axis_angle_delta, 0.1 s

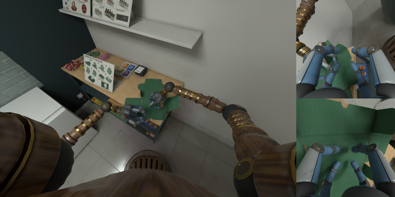R 616 1 32, -1 41 -91, 69 67 29, 59, tips 0 -39 178, 39 0 179, 0 40 179, -40 0 179. L 439 78 127, 1 -92 -40, -100 -1 0, 60, tips 0 40 179, 39 0 179, 0 -39 179, -40 0 178. Base. Head 5 55. Camera 103 7 858, 57 5 -82, 9 -100 0

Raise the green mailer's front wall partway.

right position: -0.1 0.2 -1.2; rotation: 0.95 0.27 0.17 1.0; gripper: 7.0; thumb: 0.0 -1.1 0.4; index: 0.0 0.0 0.0; middle: 0.0 0.0 0.0; ring: -2.1 0.2 0.5
left position: 0.3 -0.2 -2.9; rotation: -0.99 0.10 -0.04 1.7; gripper: 6.0; thumb: 0.0 0.1 0.0; index: 0.1 0.0 0.0; middle: 0.0 0.0 0.0; ring: 0.0 0.0 0.0
base: 0.0 0.0 0.0
